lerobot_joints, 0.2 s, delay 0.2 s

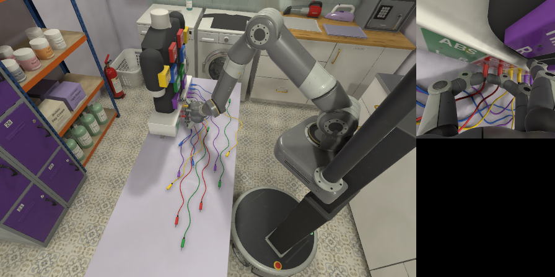R joints -25 51 3 114 30 -38 41, 666 264 50, 70 18 -69, 67 -51 54, 4, tips 0 -16 159, 30 94 176, 0 11 161, -30 95 176. Torso joints 860. Base. Camera -100 689 887, 51 -39 -76, -58 -82 3
{"j1.pos": -24.7, "j2.pos": 50.7, "j3.pos": 3.2, "j4.pos": 114.4, "j5.pos": 29.7, "j6.pos": -37.9, "j7.pos": 41.0, "grip.pos": 2, "thumb_x.pos": 0.0, "thumb_y.pos": -15.5, "thumb_z.pos": 159.2, "index_x.pos": 30.3, "index_y.pos": 94.5, "index_z.pos": 176.2, "middle_x.pos": 0.0, "middle_y.pos": 11.4, "middle_z.pos": 160.9, "ring_x.pos": -30.3, "ring_y.pos": 94.7, "ring_z.pos": 176.2, "t1.pos": 859.5, "forward.pos": 0.0, "left.pos": 0.0, "turn_left.pos": 0.0}

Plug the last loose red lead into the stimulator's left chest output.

{"j1.pos": -24.7, "j2.pos": 50.7, "j3.pos": 3.2, "j4.pos": 114.3, "j5.pos": 29.7, "j6.pos": -37.7, "j7.pos": 40.9, "grip.pos": 10, "thumb_x.pos": 0.0, "thumb_y.pos": -21.7, "thumb_z.pos": 159.1, "index_x.pos": 30.3, "index_y.pos": 103.5, "index_z.pos": 172.2, "middle_x.pos": 0.0, "middle_y.pos": 18.1, "middle_z.pos": 160.9, "ring_x.pos": -30.3, "ring_y.pos": 103.7, "ring_z.pos": 172.2, "t1.pos": 859.5, "forward.pos": -0.1, "left.pos": 0.0, "turn_left.pos": 0.0}
